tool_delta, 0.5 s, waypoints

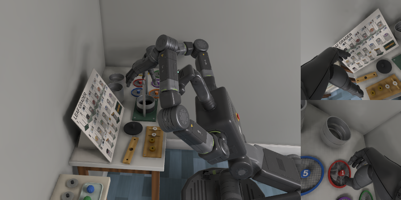R -69 1074 1735, 7 99 10, -83 0 55, 34, tips 15 22 124, 21 71 125, 4 72 125, -12 72 121, -27 74 109. L -37 782 1209, 0 100 0, 100 0 -8, 96, tips 15 12 123, 21 -106 124, 4 -106 125, -13 -107 122, -28 -104 102. Base. Camera 1132, 0 59 81, 100 0 0

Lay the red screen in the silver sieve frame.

R502500514500501498501t500499500i500500500m500500500r500500500l500500500 L499500500500500500500 B500500500
